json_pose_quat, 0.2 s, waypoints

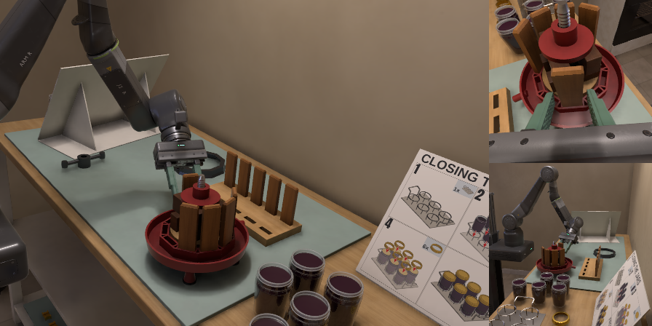R 485 -211 123, -25 -75 -61, -95 31 0, 46. Base. Camera -44 -929 600, 63 66 -40, 75 -66 10
{"arm": {"position": [0.485, -0.211, 0.123], "rotation": [0.357, 0.527, -0.727, 0.258], "gripper": 0.046}, "base": [0.000, 0.000, 0.000]}

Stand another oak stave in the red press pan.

{"arm": {"position": [0.485, -0.209, 0.126], "rotation": [0.356, 0.527, -0.727, 0.258]}, "base": [0.000, 0.000, -0.001]}
